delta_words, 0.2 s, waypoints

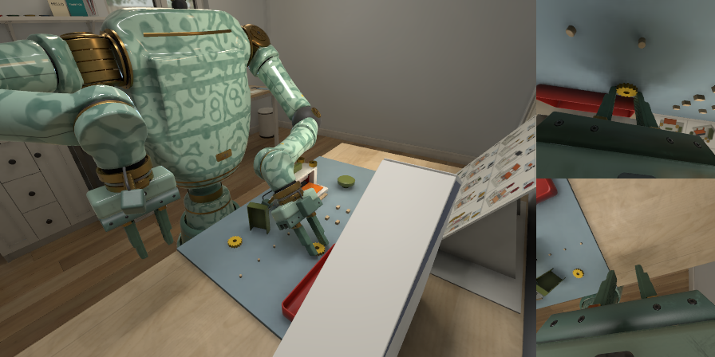R -212 291 321, 0 100 0, -73 0 -69, 34. L 85 423 431, 43 79 -43, 73 -2 68, 31. Base. Camera 450, -3 49 87, 100 7 0

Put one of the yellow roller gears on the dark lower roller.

R right 0 tipnear 1 L down 1 tipaway 0 close 10 B500500500
